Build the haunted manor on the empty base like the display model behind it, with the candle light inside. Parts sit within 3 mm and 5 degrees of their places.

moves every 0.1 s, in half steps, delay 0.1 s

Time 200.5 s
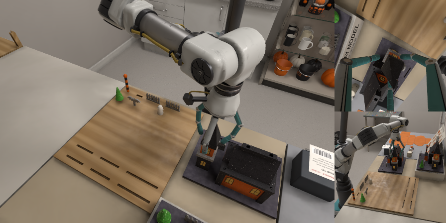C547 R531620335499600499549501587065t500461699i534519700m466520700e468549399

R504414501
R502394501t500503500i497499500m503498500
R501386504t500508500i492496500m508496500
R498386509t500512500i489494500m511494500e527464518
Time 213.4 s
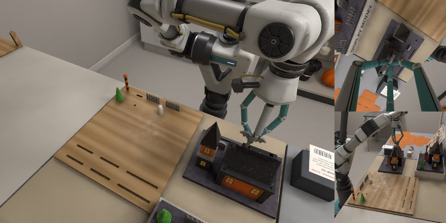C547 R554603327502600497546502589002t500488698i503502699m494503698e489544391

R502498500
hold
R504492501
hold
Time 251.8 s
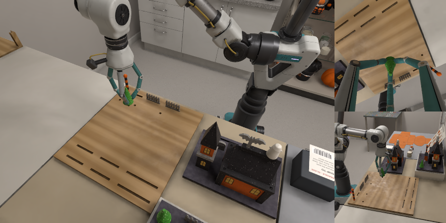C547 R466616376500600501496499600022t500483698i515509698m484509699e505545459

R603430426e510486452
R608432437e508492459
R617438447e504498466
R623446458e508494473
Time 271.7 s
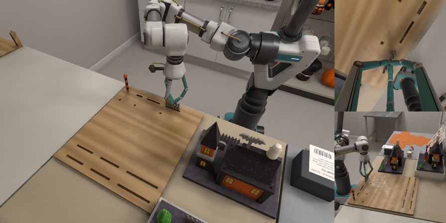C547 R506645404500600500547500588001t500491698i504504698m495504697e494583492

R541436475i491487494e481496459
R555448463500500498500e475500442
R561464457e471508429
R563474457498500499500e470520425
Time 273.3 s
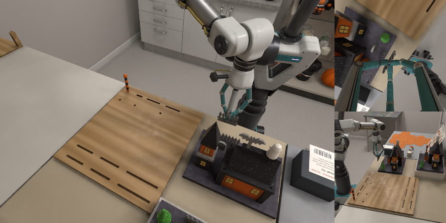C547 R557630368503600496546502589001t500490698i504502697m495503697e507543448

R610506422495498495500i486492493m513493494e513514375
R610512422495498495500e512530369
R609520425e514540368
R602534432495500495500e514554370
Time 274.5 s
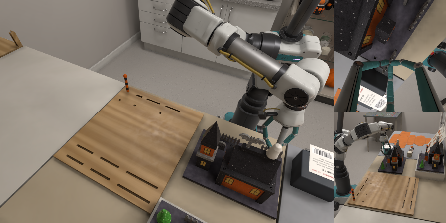C547 R591645344507599491545505589001t500490698i504503697m495503697e515555401

hold
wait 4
R503500503
R503502505498496500500
R504504507498494500500
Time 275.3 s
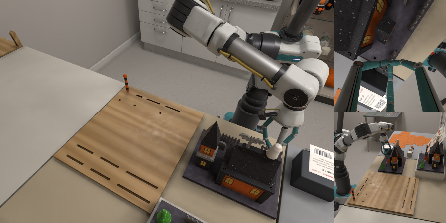C547 R591645344507599491545505589001t500490698i504503697m495503697e515555401

R503506505498494500500
R503508503
R499510504
R499508502500500502500i488488493
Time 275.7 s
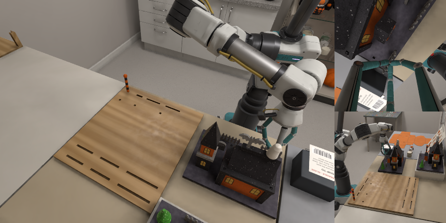C547 R591646345507599490543506590001t500490698i504503697m495503697e514556401

R502508501504500509500e508516475
R510508498508500516500e516532450
R514510497508500516500e514550441
R511510495505500513500e504556450
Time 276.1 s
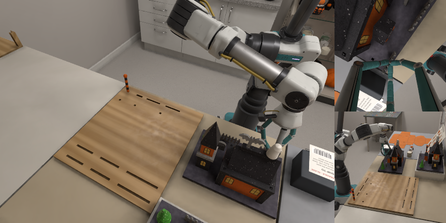C547 R591648345503600492542506591001t500490698i504503697m495503697e516557398

R506508500e496548468
R502504501501500504500
R502502501
hold
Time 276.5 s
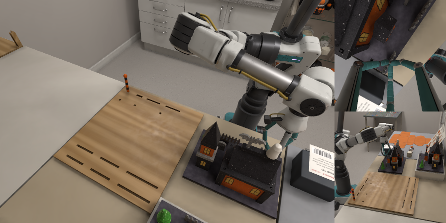C547 R592650345498600495542506591001t500490698i504503697m495503697e517565391

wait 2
Rt500510497i491490495m510494496
Rt500504499i496496499m504498499
Rt500499500i501500500m499500500
Rt500499500i501501500m499501500
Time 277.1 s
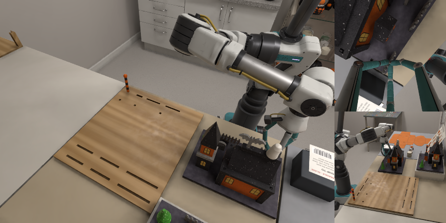C547 R592650345497600495542506591002t500490699i504503698m495504697e517565391

Rt500499500i501501500m499501500
Rt500498500i502501500m498501500
hold
hold
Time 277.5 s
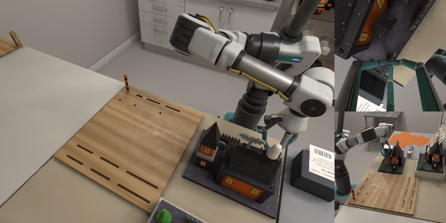C547 R592650345497600495542505591007t500487699i506505698m493505698e517565391

Ri504501500m497501500
Ri505502501m496502501
Rt500499500i505502501
Ri503501501
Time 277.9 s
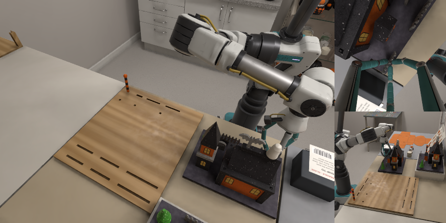C547 R592650345497600495542505591013t500486699i511507698m489507698e517565391

Rt500499501m498501501
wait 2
R502486501
R502472501t500497499i503502500m498501500
R502456501t500494499i506503500m495503500
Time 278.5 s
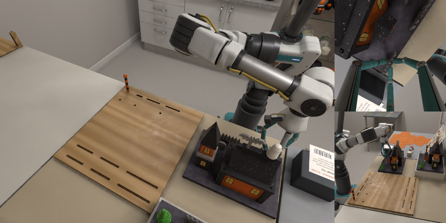C547 R592649345497600495542505591017t500485700i512507699m487508699e517565391

R499446504t500495500e495488514
R481438515e479490530
R460436529e461494549
R429440547e438504574
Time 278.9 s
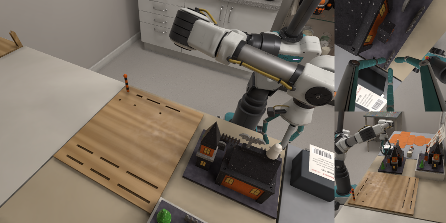C547 R590641346497600495542506591029t500479699i518510699m482511699e516562394

R407448563502500500500e425512594
R395458572e418524606
R389466576e419534612
R387474576e424546612
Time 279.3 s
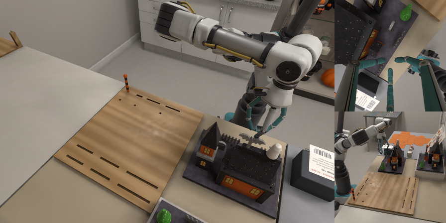C547 R575632355498600495542505591029t500479699i518510699m482511699e505563408

R387476574502500501500e428554613
R387478576e437558615
R387480576e445564615
R387482576502500501500e453570613
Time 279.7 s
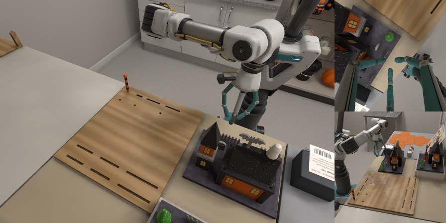C547 R557629366498600496542505591029t500479699i518510699m482511699e493571427

R385484577e458580612
R385482577
R391484573502500500500
R416486559
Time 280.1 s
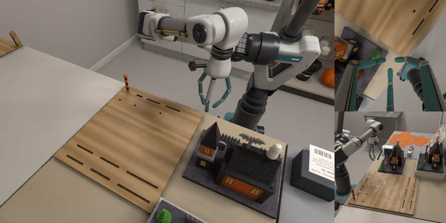C547 R535626380499600496542504591029t500479699i518510699m482511699e485583446

R443490542
R464492528502500501500
R471492522
R472494522
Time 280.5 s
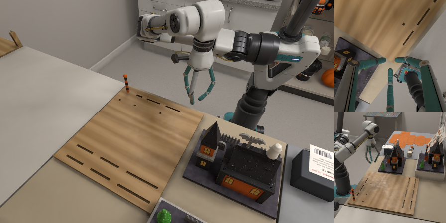C547 R525625387500600497542503591029t500479699i518510699m482511699e483591456

R472494520e502512532
R472494520e505504536
R472492520500500502500e506498538
R474494521e507498535
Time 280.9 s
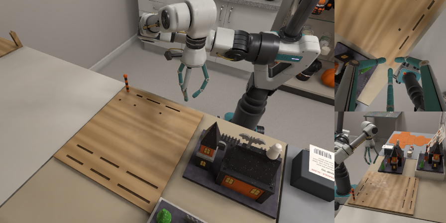C547 R519624390499600497542503591029t500479699i518510699m482511699e483592461

R474494519e505502536
R476494521e505504536
R474494519e505506534
R474494519e507500535
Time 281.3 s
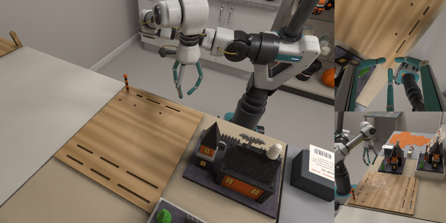C547 R515624393499600498542503591029t500479699i518510699m482511699e484592467

R474494519e506502533
R474492521e507502527
R472492522e506508530
R461492526502500500500e510500541
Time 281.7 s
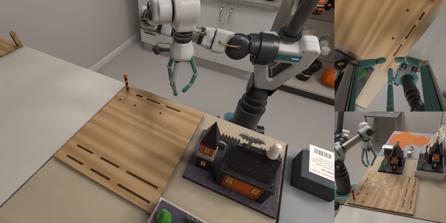C547 R510623396499600498542503591029t500479699i518510699m482511699e485590473

R451490535e521482559
R440490540e533460574
R428488549e550434592
R410486560e567416599
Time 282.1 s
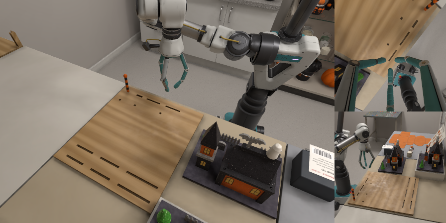C547 R501622402500600498542502591029t500479699i518510699m482511699e488588481

R396484570e578404594
R387482576500500500500e581404576
R385484577e578408554
R384484577502500501500e558432533
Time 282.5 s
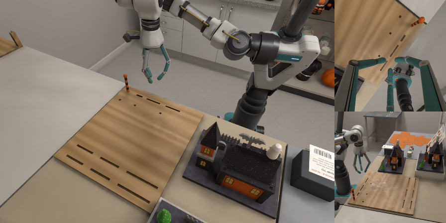C547 R486620411500600499542501591029t500479699i518510699m482511699e500573497

R385486577e534464518
R385488577
R396494570
R413500562
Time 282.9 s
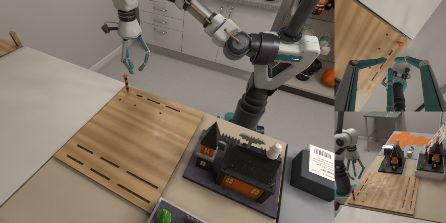C547 R464618425501600499542500591029t500479699i518510699m482511699e508564502

R441502544
R469502524
hold
hold
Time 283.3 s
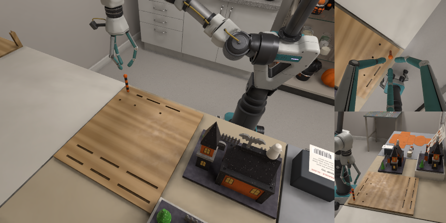C547 R454619432500600499542500591029t500479699i518510699m482511699e507566502

hold
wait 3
R502496501
hold
hold
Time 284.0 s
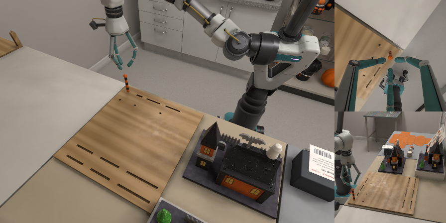C547 R453619432500600500542500591029t500479699i518510699m482511699e507566502

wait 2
Re502486491
Re511468487
R502496501e517456485
R502496500500500500500e513466484
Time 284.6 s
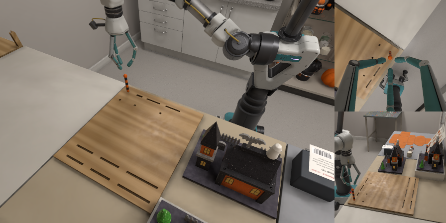C547 R453619432500600500542500591029t500479699i518510699m482511699e508563502

Re505478488
hold
hold
hold
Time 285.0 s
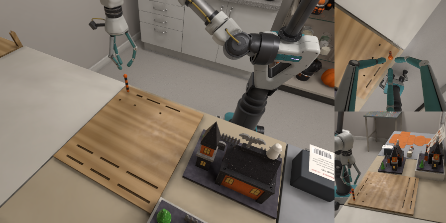C547 R453619432500600500542500591029t500479699i518510699m482511699e511558501

hold
R504518501500506500500
R504540501500512500500
R504566501500512500500
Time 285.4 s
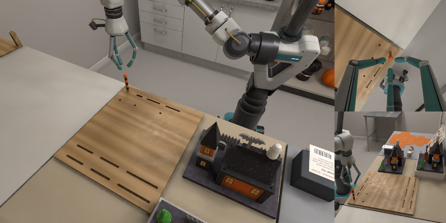C547 R453620432500600500543500590029t500479699i518510699m482511699e511558501

R502576501t500503500i498499500m502499500
R502576501t500505500i496498500m504497500
R504564501t500505500
R504542501i496498500m503498500
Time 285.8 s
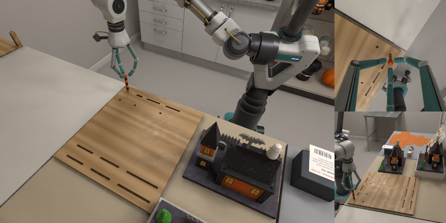C547 R453631432500600500547500588024t500482699i517509699m484510699e510562503

Rt500504499i496498499m504498499
Rt500501500i499500500m501500500
Rt500503499i497499499m504498499
Rt500506499i493496498m507496498
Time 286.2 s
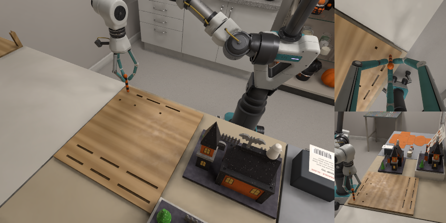C547 R453637432500600500547500588015t500487699i512507699m488507699e509563503

Rt500504501i498498501m503498501
Rt500498501i503501501m498501501
Rt500501499i497498499m503498499
Rt500505497i493496497m507496496
